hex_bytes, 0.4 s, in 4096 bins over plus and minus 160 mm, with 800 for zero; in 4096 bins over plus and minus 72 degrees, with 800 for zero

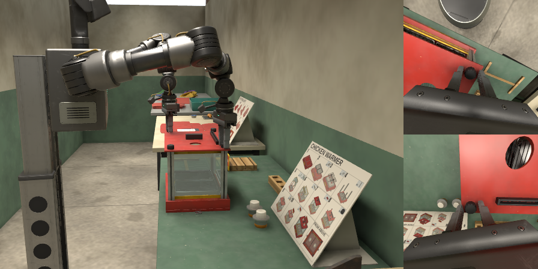R 84 308 1361, 0 100 0, -34 0 94, 35. L -146 308 1660, 0 100 0, -29 0 96, 34. Base. Camera 566, 0 20 98, 100 0 0

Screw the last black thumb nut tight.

7FA7FA8057FB7FD329AF87FB8037FD801800329AFD800800800
